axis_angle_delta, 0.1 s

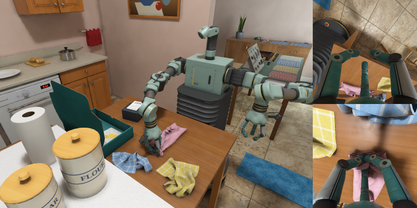R 649 16 21, -1 17 -99, -43 -89 -15, 9, tips 0 -10 147, 9 2 147, -16 9 146. L 372 400 120, 0 0 -100, 51 86 0, 30, tips 0 23 146, 20 -12 146, -20 -12 147. Base. Camera 1215 463 710, -69 -53 -50, -61 80 -1

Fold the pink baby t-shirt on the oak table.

right position: 0.9 -0.1 1.0; rotation: 0.10 -0.93 -0.35 4.3; gripper: 0.0; thumb: 0.0 0.2 0.0; index: -0.2 0.1 -0.1; middle: 1.4 -0.7 -0.7
left position: 0.0 0.0 0.0; gripper: 3.0; thumb: 0.0 0.0 0.0; index: -0.1 0.0 0.1; middle: 0.0 0.1 0.0
base: 0.0 0.0 0.0
